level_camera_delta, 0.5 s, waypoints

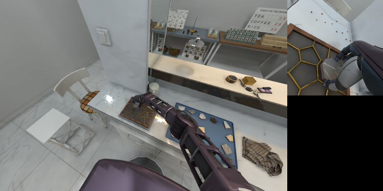R -58 637 407, -2 100 2, -72 -3 69, 30, tips 11 10 104, 13 67 105, 5 38 54, -9 36 48, -18 34 44. Base. Camera 688, 0 79 62, 100 0 0

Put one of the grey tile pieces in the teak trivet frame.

R497508501500503499485t502509500i500493499m500500500r500500500l500500500
